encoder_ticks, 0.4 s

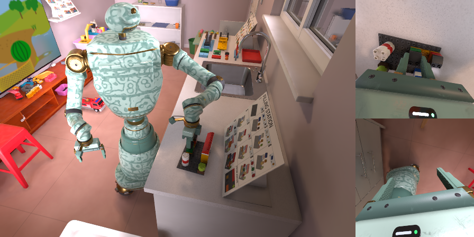R joints 10 20 -15 117 141 149 143, 362 -241 335, 0 0 -100, 0 -100 0, 110. L joints 73 44 -65 95 117 -124 -31, 506 250 494, 0 0 -100, -86 52 0, 31. Torso joints 348. Base. Camera 1136 41 1196, -75 17 -64, 22 98 1
2159,2278,1879,3378,3654,3746,3671,110,2879,2545,1310,3134,3376,642,1690,31,348,0,0,2048

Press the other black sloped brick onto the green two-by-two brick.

2159,2278,1879,3378,3654,3746,3671,110,2875,2547,1311,3135,3370,647,1687,0,348,0,0,2048
